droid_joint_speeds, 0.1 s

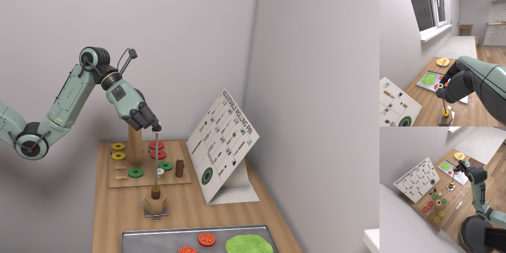R joints 24 43 107 -34 -103 75, 662 -379 1120, 61 -20 -76, -31 -95 0, 4, tips 20 40 149, 21 71 150, 8 54 76, -13 51 67. Torso joints 564. Camera 192 -1276 1643, 49 74 -46, 85 -52 6

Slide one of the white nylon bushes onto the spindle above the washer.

[0.00, -0.08, 0.00, 0.01, 0.07, 0.05, 1.00, 0.000, 0.000, 0.000, 0.000, 0.000, 0.000, 0.000, 0.000, 0.000, 0.000, 0.000, 0.000, -0.001]
